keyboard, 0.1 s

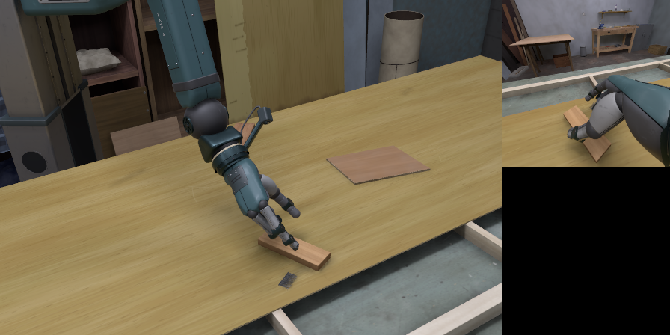R 45 512 664, 68 73 -7, -11 0 -99, 45, tips 16 6 125, 15 88 126, 6 44 74. Camera 602, -2 51 86, 100 4 0

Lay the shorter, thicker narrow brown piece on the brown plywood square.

> f3
